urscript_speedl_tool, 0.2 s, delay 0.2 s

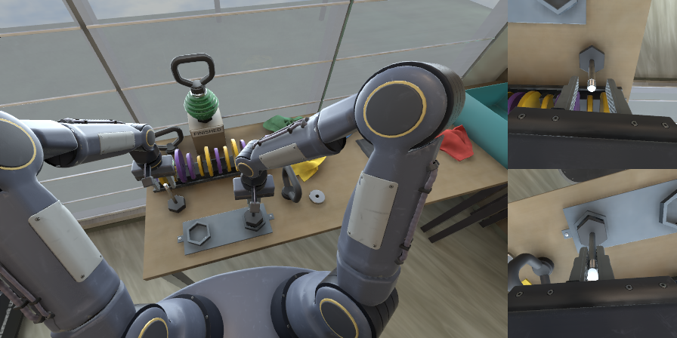R 0 614 323, 0 100 0, -99 0 -11, 12. L -296 609 387, 0 100 0, -98 0 -19, 40. Base. Camera 756, 0 80 60, 100 0 0

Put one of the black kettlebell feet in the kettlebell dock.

speedl(in_tool([-0.001, -0.001, 0.040, 0.00, 0.00, 0.00]), a=5) # right
rq_move(255) # right
speedl(in_tool([0.001, -0.001, 0.023, 0.00, 0.00, 0.00]), a=5) # left
rq_move(161) # left
set_base([0.000, 0.000, 0.00])
